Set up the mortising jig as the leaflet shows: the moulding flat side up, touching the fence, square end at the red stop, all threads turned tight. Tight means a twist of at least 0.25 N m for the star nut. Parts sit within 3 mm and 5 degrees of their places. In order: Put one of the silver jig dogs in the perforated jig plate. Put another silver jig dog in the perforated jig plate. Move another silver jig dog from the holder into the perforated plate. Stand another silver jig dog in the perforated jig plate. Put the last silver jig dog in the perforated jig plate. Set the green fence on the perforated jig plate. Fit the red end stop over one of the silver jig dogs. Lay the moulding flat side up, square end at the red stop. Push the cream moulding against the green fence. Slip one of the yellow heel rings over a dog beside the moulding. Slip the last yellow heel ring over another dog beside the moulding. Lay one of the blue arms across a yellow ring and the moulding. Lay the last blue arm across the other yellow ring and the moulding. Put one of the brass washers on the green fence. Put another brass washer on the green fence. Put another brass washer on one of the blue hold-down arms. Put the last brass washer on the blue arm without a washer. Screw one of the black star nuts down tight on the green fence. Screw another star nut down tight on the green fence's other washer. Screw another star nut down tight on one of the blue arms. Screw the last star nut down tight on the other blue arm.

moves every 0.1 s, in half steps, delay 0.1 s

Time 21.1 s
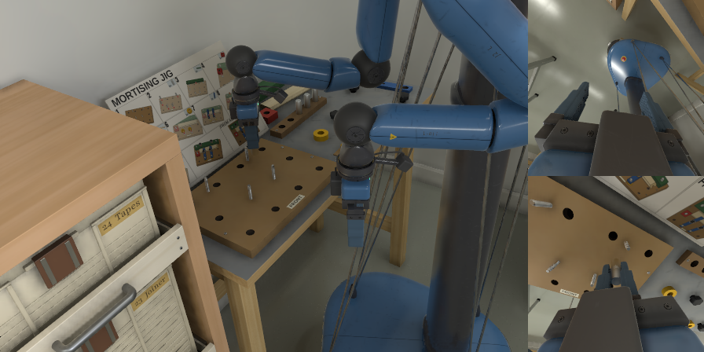C536 R473678527500600501503499600019e552636541 L528672437500600500515500599094e607609426

R450510379498508501500
R447512378498508501500
R445514379498508501500
R447514383498508501500
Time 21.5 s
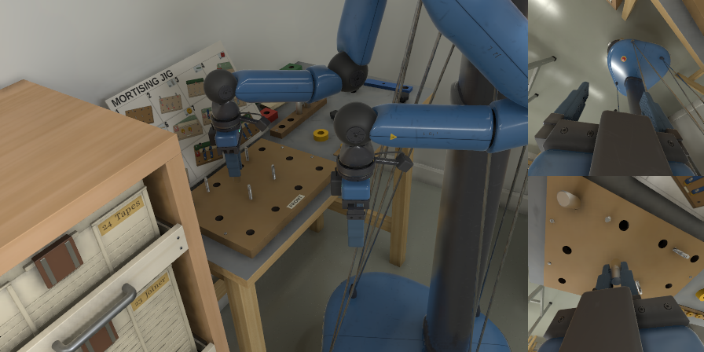C536 R462680501500600501508499600019e537634533 L528672437500600500515500599094e607609426

R456514398498508501500
R465514419498506501500
R478512448498504501500
R488508475
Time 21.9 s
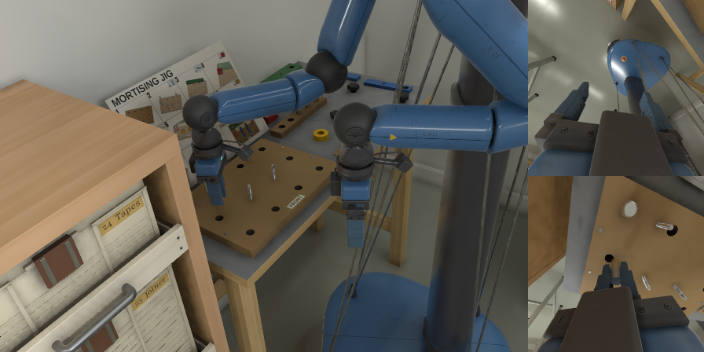C536 R454684481500600501513499599019e523627522 L528672437500600500515500599094e607609426

R495504491
hold
hold
hold
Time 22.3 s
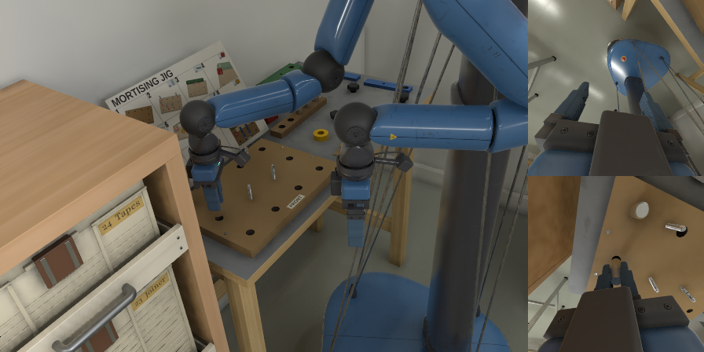C536 R453685479500600500514500599019e521626520 L528672437500600500515500599094e607609426

R500500500
R501504502
R501508502
R501510502
R500510500
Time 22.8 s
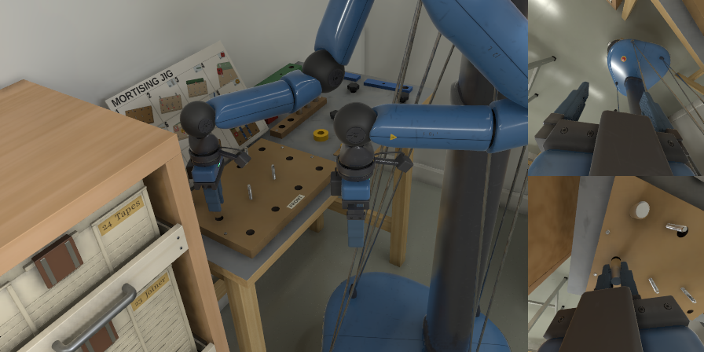C536 R453686479500600500514500599019e521626520 L528672437500600500515500599094e607609426

R500512500
R500510500
R500510500
R500510500
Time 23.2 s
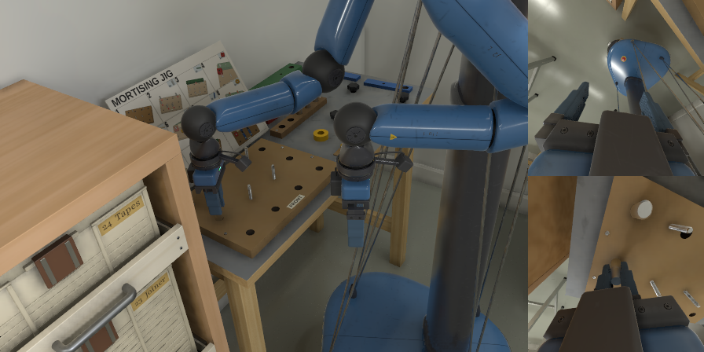C536 R453688479500600500514500599019e521626520 L528672437500600500515500599094e607609426

R500510500
R500510500
R500510500
R500510500500500500511
